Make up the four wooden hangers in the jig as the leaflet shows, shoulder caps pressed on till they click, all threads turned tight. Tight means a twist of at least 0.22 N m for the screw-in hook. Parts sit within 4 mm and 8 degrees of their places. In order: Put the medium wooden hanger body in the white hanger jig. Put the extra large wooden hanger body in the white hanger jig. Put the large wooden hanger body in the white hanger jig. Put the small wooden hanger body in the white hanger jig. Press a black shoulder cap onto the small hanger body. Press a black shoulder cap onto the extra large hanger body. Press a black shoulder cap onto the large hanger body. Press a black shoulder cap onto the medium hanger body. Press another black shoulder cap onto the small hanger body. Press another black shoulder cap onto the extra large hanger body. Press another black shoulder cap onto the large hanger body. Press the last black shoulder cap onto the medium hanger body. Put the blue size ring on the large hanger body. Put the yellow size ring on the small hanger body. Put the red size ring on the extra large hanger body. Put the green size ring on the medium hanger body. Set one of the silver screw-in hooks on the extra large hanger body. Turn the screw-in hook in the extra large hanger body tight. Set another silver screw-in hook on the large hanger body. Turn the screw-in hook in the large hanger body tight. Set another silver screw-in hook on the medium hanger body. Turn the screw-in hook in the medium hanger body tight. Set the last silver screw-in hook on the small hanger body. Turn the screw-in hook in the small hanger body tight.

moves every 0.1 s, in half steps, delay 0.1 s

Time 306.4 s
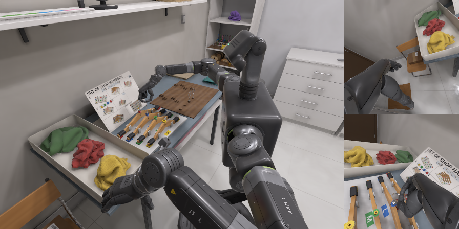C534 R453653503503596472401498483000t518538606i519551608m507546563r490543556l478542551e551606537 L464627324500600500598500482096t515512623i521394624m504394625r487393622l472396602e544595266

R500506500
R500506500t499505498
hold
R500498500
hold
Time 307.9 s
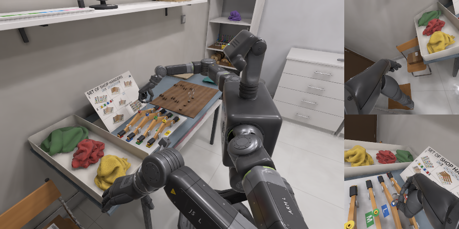C534 R453653503503596472401498483000t518536607i519553608m507546563r490543556l478542551e551606537 L464627324500600500598500482096t515512623i521394624m504394625r487393622l472396602e544595266

Rt500493501i499509500m500499505r500499502l500500502
Rt500492501i499510500m500499506r500498506l501498505
Rt500495501m500498507r500499504l501496505
Rt500499499m500500506r500499507l500499504
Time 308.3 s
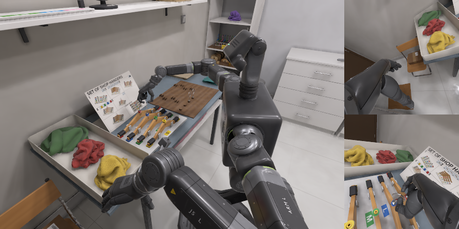C534 R453654503503596472401498483011t518528607i518563608m507544569r490541560l478540555e551606537 L464627324500600500598500482096t515512623i521394624m504394625r487393622l472396602e544595266

R502500499503502501500m500500505l500500503
R502504499513506501500r500500504l500500503
R502508499523508501500r500500502l501499503
R502510496527508501500i500500499l501500501
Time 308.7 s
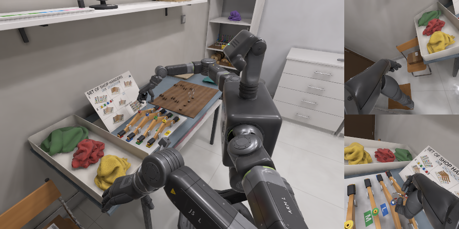C534 R453655503501598480401499487010t518529606i518564608m507544574r490540565l478539559e552605537 L464627324500600500598500482096t515512623i521394624m504394625r487393622l472396602e544595266

R502510496527510501500l501500501
R501510497527510501500
R501508497523508501500
hold
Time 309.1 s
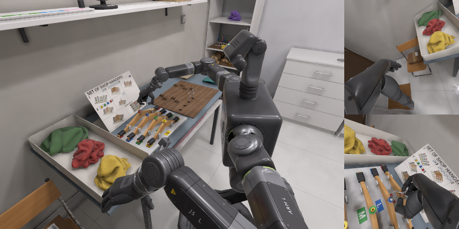C534 R453657503500600497400500492010t518529606i518564607m507544574r490540566l479539560e550605537 L464627323500600500598500482096t515512623i521394624m504394625r487393622l472396602e544595266

hold
hold
R501500502500536500500
R502500503500572500500
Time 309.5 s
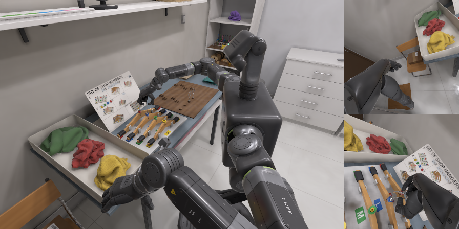C534 R453657504500600500400500502010t518529606i518564607m507544574r490540566l479539560e549605536 L464627324500600500598500482096t515512623i521394624m504394625r487393622l472396602e544595266

R503498501500594500500
R502498499500600500500
R501500497500604500500
R502500499500606500500
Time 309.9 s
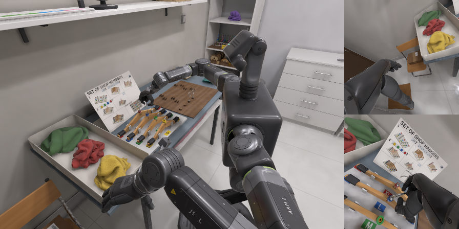C534 R454657504500600499419500558010t518529606i518564607m507544574r490540566l479539560e542605534 L464627323500600500598500482096t515512623i521394624m504394625r487393622l472396602e544595266

R502500499502606499500e413502455
R503500498502606499500
R502500496501606497500e418486445
R502502496499602498500i499500500e428460445
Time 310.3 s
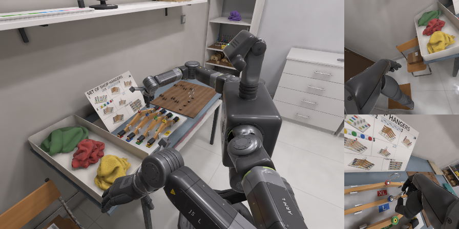C534 R454658503499600500481500598010t517529606i518564607m507544574r490540566l479539560e526607526 L463627323500600500598500482096t515512623i521394624m504394625r487393622l472396602e544595266

R500496500502544499500e468432471
R502496503502462499500e520436511
R503480505500428500500
R505460504499438498500
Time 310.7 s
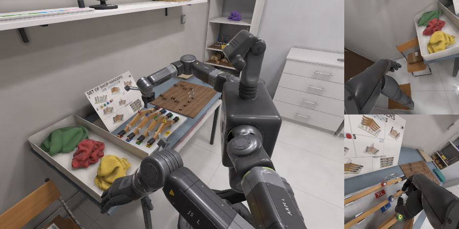C534 R454657503500600500492500600010t517529606i518565608m507544574r490540566l479539560e519596521 L463628323500600500598500482096t515512623i521394624m504394625r487393622l472396602e544595266

R501462502499434498500
R498480501500410500500
R499496503500392500500
R499498503500386500500
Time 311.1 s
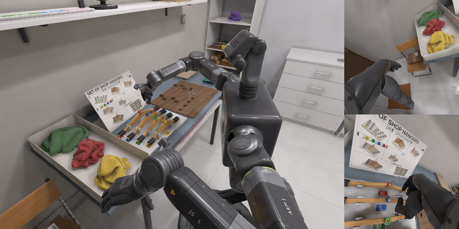C534 R454652503500600500439500580010t518529606i518565608m507544574r490540566l479539560e531593528 L463627323500600500598500482096t515512623i521394624m504394625r487393622l472396602e544595266

R498498504501392502500
R499498503499402503500e562510523
R498500501498410501500
R496498501498414501500
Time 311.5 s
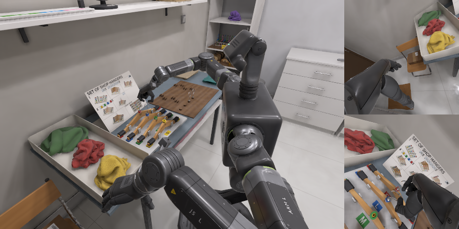C534 R454652503500600501400500509010t518529606i518565608m507544574r490540566l479539560e548597536 L464627324500600500598500482096t515512623i521394624m504394625r487393622l472396602e544595266

R496498501498420501500
R498500501498420501500
R498500501500420500500
R497498499500420500500e467528491
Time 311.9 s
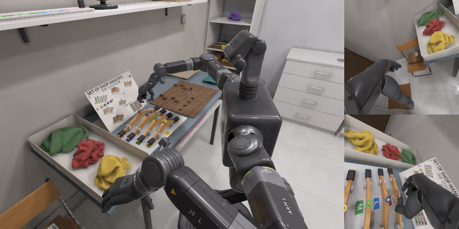C534 R453652503500600500409500459010t518529606i518565608m507544574r490540566l479539560e549599536 L464627323500600500598500482096t515512623i521394624m504394625r487393622l472396602e544595266

R496498498500410500500e450544484
R499502498500398500500
R501502497500388500500
R499500496500386500500
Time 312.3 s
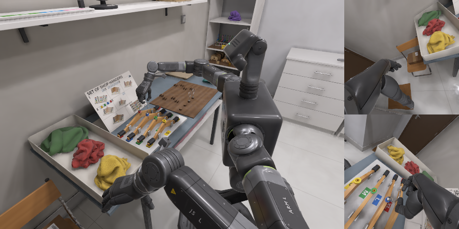C534 R453652503500600500454500411010t518529606i518565608m507544574r490540566l479539560e539605533 L464627324500600500598500482096t515512623i521394624m504394625r487393622l472396602e544594266

R499510496502408499500
R501532497502444499500
R504536502502498499500
R503520505502558499500e553504534
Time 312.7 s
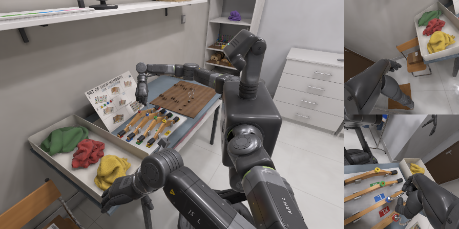C534 R452656502500600500506500400010t518529606i518565608m507544574r490540566l479539560e523608524 L463628323500600500598500482096t515512623i521394624m504394625r487393622l472396602e544594266

R503504508500594500500e587494552
R503496505501606502500e595490549
R502496503501604502500
R501496502499598503500
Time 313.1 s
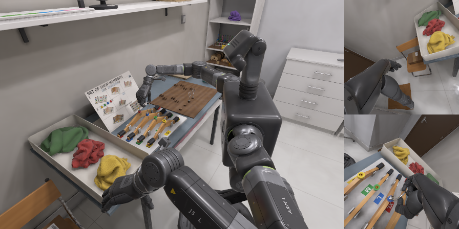C534 R453657503501600501445501416010t517529606i518565608m507544574r490540566l479539560e537608532 L464627324500600500598500482096t515512623i521394624m504394625r487393622l472396602e544595266

R501498502497592502500
R502498499497588502500
R502496499499584503500e522482507
R502496499501584502500
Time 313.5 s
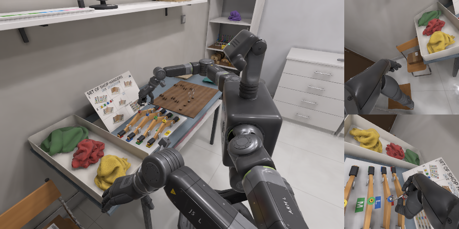C534 R453658504500600500406500467010t517529606i518565608m507544574r490540566l479539560e549606536 L464627324500600500598500482096t515512623i521394624m504394625r487393622l472396602e544595266

R501498502500582500500t501501500e494486499
R500498500498582501500
R502498499500592500500
R502500499500602500500
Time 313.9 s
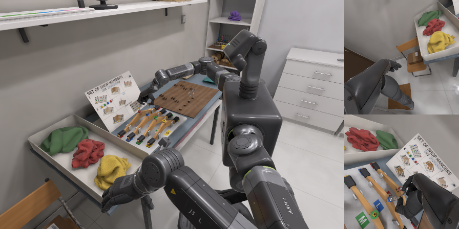C534 R454658504500600500403500526010t517529607i518565608m507544574r490540566l479539560e548603536 L464627324500600500598500482096t515512623i521394624m504394625r487393622l472396602e544595266

R502498499500606500500e423494470
R502500499500608500500
R502498499502608499500
R502500496501608497500e412504447
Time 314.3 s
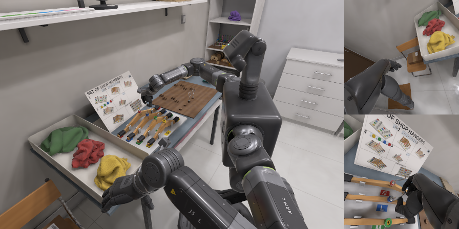C534 R454658504499600500456500590010t517529606i518565608m507544574r490540566l479539560e530604528 L463627323500600500598500482096t515512623i521394624m504394625r487393622l472396602e544595266

R502500496499610498500e416488442
R502500496499600498500e430460444
R502498499501528497500i500499500e474452477
R501494502501450497500
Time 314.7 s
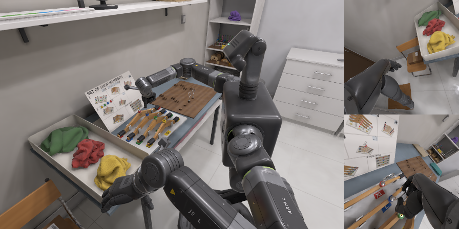C534 R454658503498600500514500599010t517530606i518565608m507544574r490540566l479539560e518600520 L463627323500600500598500482096t515512623i521394624m504394625r487393622l472396602e544595266

R505478504501428497500
R504458502500440500500
R501466502500430500500t500499500i500501500
R498484501500406500500
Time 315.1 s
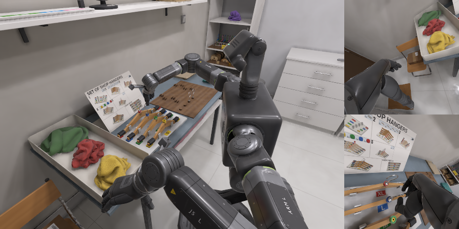C534 R454652503499600500468499595009t518530606i518564608m507544574r490540566l479539560e525595525 L464627324500600500598500482096t515512623i521394624m504394625r487393622l472396602e544595266

R499496503500390500500
R498498504500386500500e589508541
R499500503500394500500
R498498501498400501500
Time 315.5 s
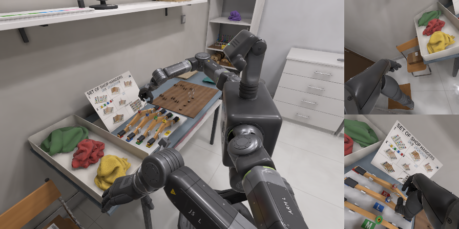C534 R454652503501600501411500545010t518529606i518565608m507544574r490540566l479539560e541596533 L464627323500600500598500482096t515512623i521394624m504394625r487393622l472396602e544595266

R498500501498408501500
R497498502498412501500
R496500501498418501500
R496500501498418501500
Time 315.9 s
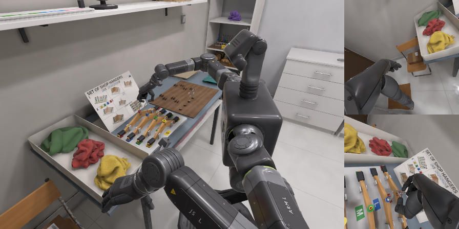C534 R453652503500600501402500481011t518529606i518565608m507544574r490540566l479539560e550598536 L464627323500600500598500482096t515512623i521394624m504394625r487393622l472396602e544594266

R497500499500420500500
R497498499500416500500e463528489
R499500498500406500500
R501502497499394498500
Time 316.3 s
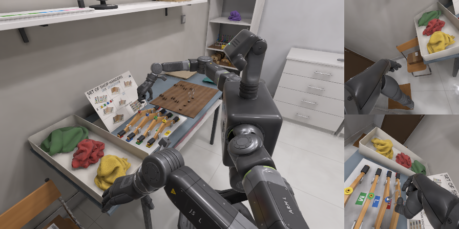C534 R453652503500600500429500429011t518529606i518565608m507544574r490540566l479539560e545602535 L464627323500600500598500482096t515512623i521394624m504394625r487393622l472396602e544594266

R499500496500386500500
R499502496500390500500
R501518497502420499500
R502536499502460499500
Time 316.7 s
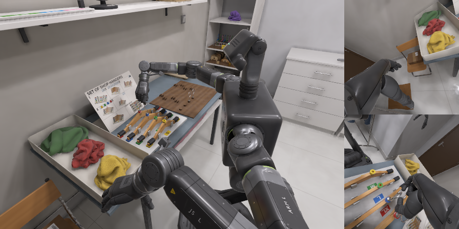C534 R452653502499600499503499400011t518529606i518565608m507544574r490540566l479539560e524607525 L463627323500600500598500482096t515512623i521394624m504394625r487393622l472396602e544594266

R504532502502486499500
hold
hold
hold
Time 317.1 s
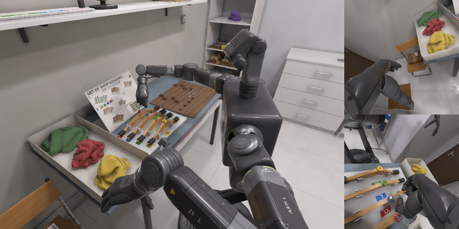C534 R453658503500600500509500400011t518529606i518565608m507544574r490540566l479539560e523609524 L463627324500600500598500482096t515512623i521394624m504394625r487393622l472396602e544594266

hold
R498498501500542500500
R499500503500586500500e576494550
R503498505500608500500
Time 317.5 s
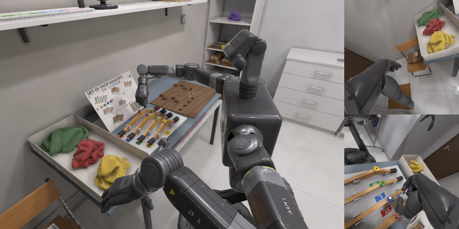C534 R452658502500600500490500401011t518529606i518565608m507544574r490540566l479539560e525609525 L463628323500600500598500482096t515512623i521394624m504394625r487393622l472396602e544594266

R505498504499606503500i500499500
R502496503499600503500
R501498502499592503500t500501500
R501498502499586503500e547480516
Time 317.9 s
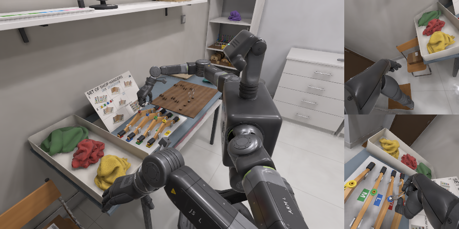C534 R453658503501600501426501433011t518529606i518565608m507544574r490540566l479539560e543607534 L464627324500600500598500482096t515512623i521394624m504394625r487393622l472396602e544595266

R501498502498582501500
R503498501498580501500
R502498499498582501500
R503498501498586501500
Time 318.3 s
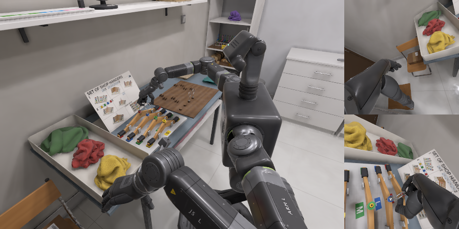C534 R453658504500600500401500486010t517529606i518565608m507544574r490540566l479539560e549603537 L464627324500600500598500482096t515512623i521394624m504394625r487393622l472396602e544595266

R500498500500592500500
R500498500500600500500
R502498499500606500500
R502500499500608500500
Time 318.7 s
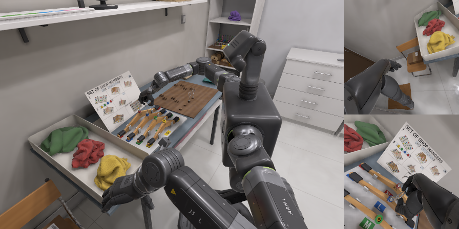C534 R454658504500600499414500551010t517529607i518565608m507544574r490540566l479539560e544604535 L464627324500600500598500482096t515512623i521394624m504394625r487393622l472396602e544595266

R502500499502610499500
R501500497501610497500t501501500e408502447
R502500496501610497500e411496442
R504500495501608497500t502500500e420476441
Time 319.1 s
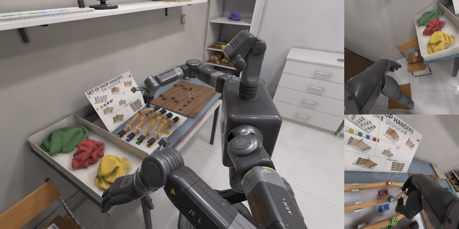C534 R454658504499600500484500599010t517530607i518565608m507544574r490540566l479539560e523604524 L463627323500600500598500482096t515512623i521394624m504394625r487393622l472396602e544595266

R502500496501568497500e448448456
R500496500501488497500e499446496
R502486503499434498500
R507466503499434498500
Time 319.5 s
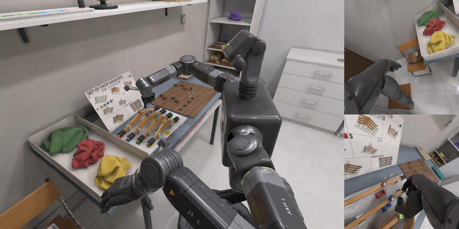C534 R454658503500600500496500600010t518530606i518564608m507544574r490540566l479539560e518597520 L463628323500600500598500482096t515512623i521394624m504394625r487393622l472396602e544595266

R504458502500438500500t499500500
R498474501500418500500
R498494504502396499500
R498498504500388500500
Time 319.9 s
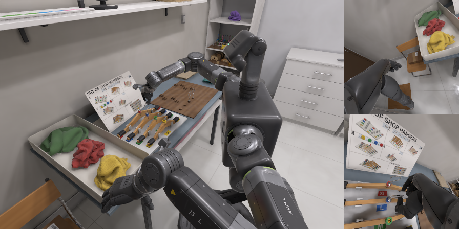C534 R454652503500600500444500583010t518530606i518564608m507544574r490540566l479539560e530594528 L463627323500600500598500482096t515512623i521394624m504394625r487393622l472396602e544595266

R499498503500390500500e584512537
R499498503498398501500
R498500501498406501500
R498500501498414501500
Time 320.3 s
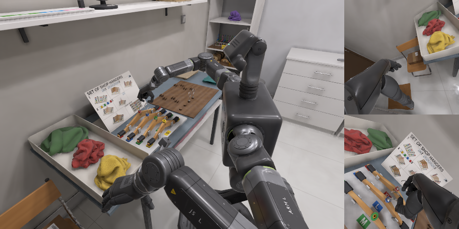C534 R453652504500600501402500521010t518530606i518564608m507544574r490540566l479539560e546597535 L464627324500600500598500482096t515512623i521394624m504394625r487393622l472396602e544595266

R497500502498420501500
R496500501498420501500
R497500499500420500500e482502495
R499498498500420500500
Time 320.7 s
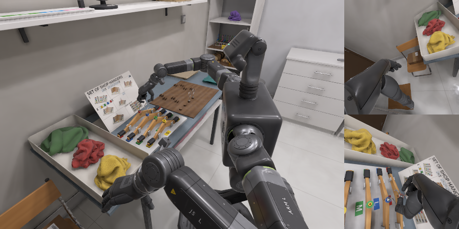C534 R453652503500600500407500463010t518530606i518564608m507544574r490540566l479539560e549599536 L464627324500600500598500482096t515512623i521394624m504394625r487393622l472396602e544595266

R499498498500416500500
R499502498500406500500e439510479
R499500498500394500500
R498498497500388500500
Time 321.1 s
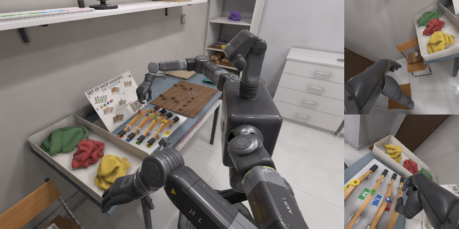C534 R453652503500600501448500415010t518530606i518564608m507544574r490540566l479539560e541601534 L464627324500600500598500482096t515512623i521394624m504394625r487393622l472396602e544595266

R499504496500394500500
R502524496502428499500e433510459
R502538499502476499500e474510484
R502530503502536499500e528506519
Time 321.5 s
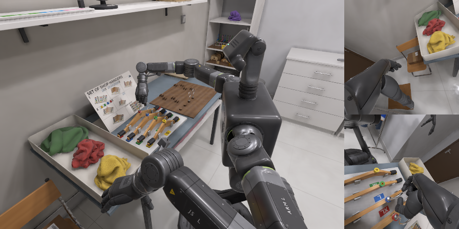C534 R452655502499600500506500400010t518530606i518564608m507544574r490540566l479539560e524603525 L463628323500600500598500482096t515512623i521394624m504394625r487393622l472396602e544595266

R503510505502582499500e572498545
R505498507500604500500e593490550
R503496505499606503500e590486542
R502496503499598503500
